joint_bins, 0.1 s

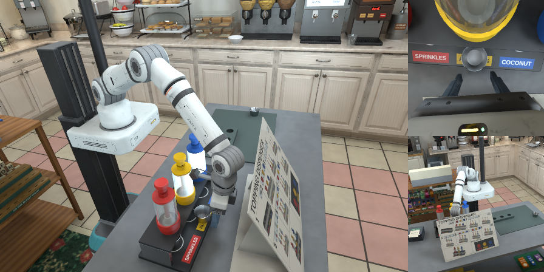R joints 27 59 71 -5 59 148, 620 -304 45, -17 0 -98, -14 99 2, 66. Torso joints 546. Base. Camera 799 -819 690, -31 78 -54, 94 33 -6

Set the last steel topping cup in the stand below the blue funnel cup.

128 128 128 128 128 129 59 128 128 128 128
